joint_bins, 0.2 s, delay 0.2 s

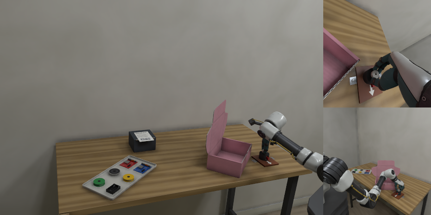R joints 29 14 81 -18 -87 56, 541 -421 856, 1 1 -100, 47 -88 0, 17, tips 14 31 124, 23 63 125, 6 62 124, -10 42 56, -22 42 51. Torso joints 342. Base. Camera -51 903 1510, 68 -66 -32, -69 -72 4

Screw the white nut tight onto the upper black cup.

157 124 78 123 105 195 6 129 127 128 128 128 128 127 129 129 128 129 128 128 128 128 128 128 128 128
